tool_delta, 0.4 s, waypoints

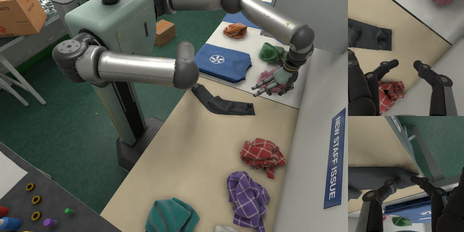R 80 788 787, 28 94 21, -56 -2 83, 18, tips 0 -19 145, 23 102 129, 0 17 146, -23 100 131. L 452 668 603, 0 100 1, 100 0 -4, 29, tips 0 24 145, 23 -100 132, 0 -23 147, -23 -102 129. Base. Camera 1592, -4 81 59, 100 4 0

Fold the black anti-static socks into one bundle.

R503501508500500500501t500500500i500500500m500500500r500502498 L500500500500500500501t500501499i500496497m500499500r500499500 B500500500
